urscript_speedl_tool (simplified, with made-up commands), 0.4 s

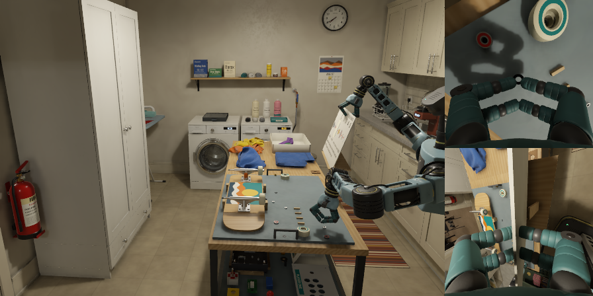R 678 327 1814, -43 90 8, 89 44 -16, 0, tips 19 -7 107, 19 5 107, -19 6 107, -19 -7 108. L 427 697 1303, -22 97 5, -80 -21 56, 5, tips 19 10 109, 19 -11 109, -19 -6 107, -19 7 107. Base. Camera 738, 0 26 96, 100 1 0

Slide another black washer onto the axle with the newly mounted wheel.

right: speedl(in_tool([0.000, 0.000, 0.000, 0.00, 0.00, 0.00]), a=5)
right: rq_move(255)
right: set_thumb([0.000, 0.000, 0.000])
right: set_index([0.000, 0.000, 0.000])
right: set_middle([0.000, 0.000, 0.000])
right: set_ring([0.000, 0.000, 0.000])
left: speedl(in_tool([0.009, 0.082, 0.003, -0.43, 0.18, -0.07]), a=5)
left: rq_move(255)
left: set_thumb([0.000, 0.000, 0.000])
left: set_index([0.000, 0.000, 0.000])
left: set_middle([0.000, 0.000, 0.000])
left: set_ring([0.000, 0.000, 0.000])
set_base([0.000, 0.000, 0.000])
